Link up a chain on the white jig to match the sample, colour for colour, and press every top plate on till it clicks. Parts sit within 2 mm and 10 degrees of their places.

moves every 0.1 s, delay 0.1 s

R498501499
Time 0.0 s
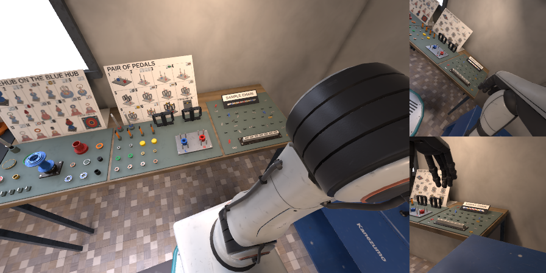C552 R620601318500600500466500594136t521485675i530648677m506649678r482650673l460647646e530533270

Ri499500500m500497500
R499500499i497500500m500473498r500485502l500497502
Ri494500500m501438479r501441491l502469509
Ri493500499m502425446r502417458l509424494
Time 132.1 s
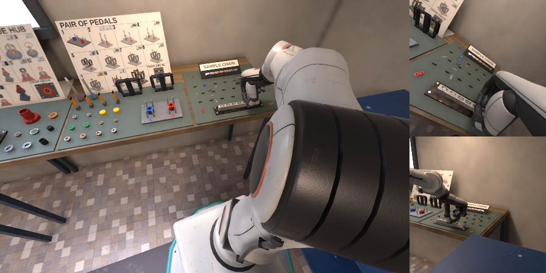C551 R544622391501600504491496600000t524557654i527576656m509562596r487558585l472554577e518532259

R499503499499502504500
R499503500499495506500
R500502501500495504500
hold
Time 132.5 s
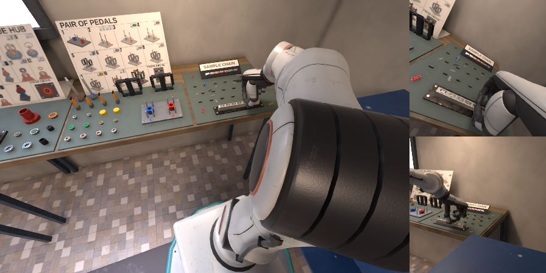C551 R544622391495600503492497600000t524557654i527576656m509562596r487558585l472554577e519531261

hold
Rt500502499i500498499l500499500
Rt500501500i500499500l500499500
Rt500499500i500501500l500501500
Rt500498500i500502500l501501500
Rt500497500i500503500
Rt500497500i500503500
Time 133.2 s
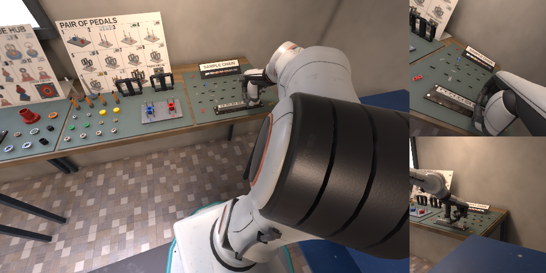C551 R545623391495600503491497600000t524555654i527577656m509562596r486558585l471555577e519531261

Rt500495500i499506500m500500502r500499501l500500501
Rt500496501i498507501m500500503r500500503l500500502
Rm500500503r500498504l500499502
Ri499501501m500500503r500498504l500500503
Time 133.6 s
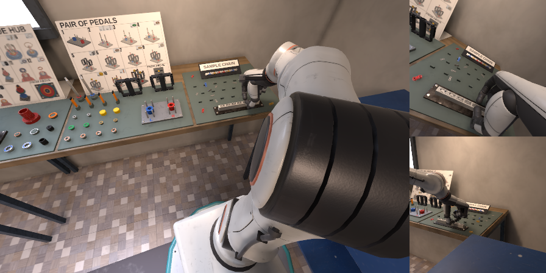C551 R545623391495600503491497600001t524551654i526584656m509562599r486558587l470554579e519531261

R498500499i500499500m500500503r499500503
Rm500500503r499500503l501500502
Rm500500503l501500502
R500494500m500500503r500501503
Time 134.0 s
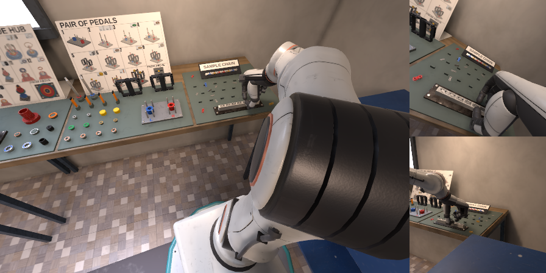C551 R544623391495600503491496600002t524550655i525585657m509561602r486556592l470554582e519531261

R501488501m500500503r500501502l500501501
R504486503l500501501
R507489504l500501501
R505494503m500501501l500501501
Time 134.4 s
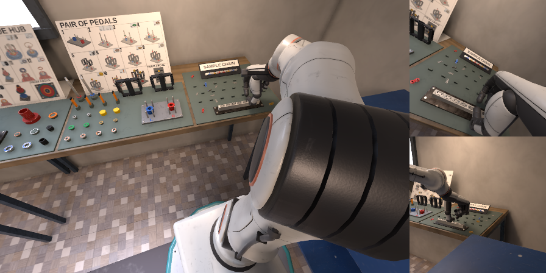C551 R547617392495600503491496600001t524550655i525584657m509561605r486557594l470555584e519531262

R501498501
hold
hold
R490501506500505500500t500497500i500502500
R481501512500511500500
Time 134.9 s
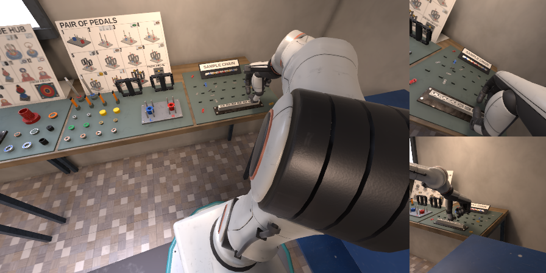C551 R547617393495600503492496600002t524550655i525584657m509562605r486557594l469555584e519531262

R476501515500514500500t500498500
R475501515500515499500
R476501515500515499500
R475501516500516500500
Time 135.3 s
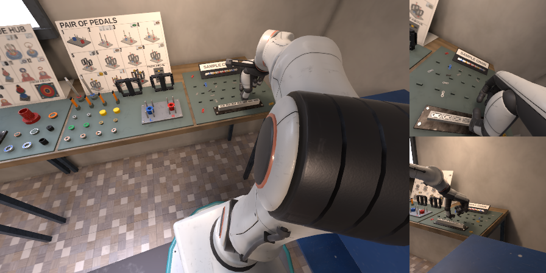C551 R538617400495600503513497599005t524547655i525586657m509562606r486557594l469555584e521531263

R475500516501516500500
R474500516501517499500
R473501516500517499500
R473501518501517500500
